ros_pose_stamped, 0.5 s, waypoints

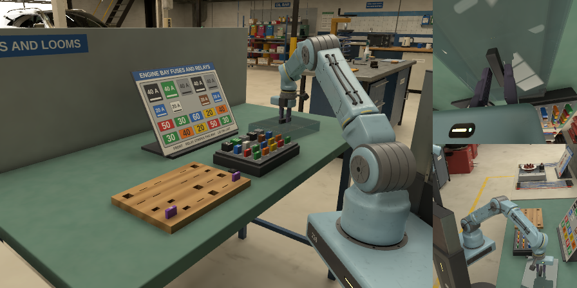R 47 -642 62, -1 -1 -100, -53 85 0, 23. Base. Camera 576 676 429, -16 -93 -33, -99 17 0
pose: {position: {x: 0.0474, y: -0.6415, z: 0.0619}, orientation: {x: 0.275, y: -0.962, z: 0.003, w: 0.005}}
gripper: {position: 0.0230}
base: {forward: 0.0000, left: 0.0000, turn_left: 0.000}

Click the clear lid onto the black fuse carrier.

pose: {position: {x: 0.0474, y: -0.6415, z: 0.0599}, orientation: {x: 0.275, y: -0.962, z: 0.004, w: 0.006}}
gripper: {position: 0.0070}
base: {forward: -0.0001, left: -0.0002, turn_left: 0.000}
